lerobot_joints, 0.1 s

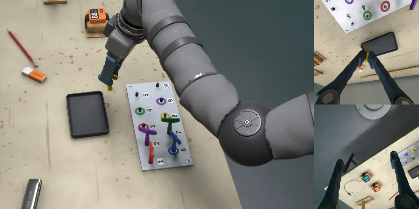R joints 88 57 -75 127 -127 127 -145, 400 -235 1036, 0 0 -100, 15 99 0, 124. L joints 67 13 -67 77 84 -103 72, 665 14 899, 32 -10 -94, 28 96 0, 6. Camera 471 837 1678, 7 -69 -72, -99 -15 5
{"right_j1.pos": 87.7, "right_j2.pos": 57.0, "right_j3.pos": -74.7, "right_j4.pos": 127.4, "right_j5.pos": -127.5, "right_j6.pos": 126.7, "right_j7.pos": -145.3, "right_grip.pos": 100, "left_j1.pos": 67.5, "left_j2.pos": 13.3, "left_j3.pos": -67.5, "left_j4.pos": 76.6, "left_j5.pos": 84.1, "left_j6.pos": -102.8, "left_j7.pos": 71.8, "left_grip.pos": 5}

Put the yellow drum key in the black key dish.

{"right_j1.pos": 87.7, "right_j2.pos": 57.0, "right_j3.pos": -74.7, "right_j4.pos": 127.4, "right_j5.pos": -127.4, "right_j6.pos": 126.7, "right_j7.pos": -145.3, "right_grip.pos": 100, "left_j1.pos": 67.4, "left_j2.pos": 13.4, "left_j3.pos": -65.5, "left_j4.pos": 68.1, "left_j5.pos": 81.3, "left_j6.pos": -97.1, "left_j7.pos": 61.3, "left_grip.pos": 0}
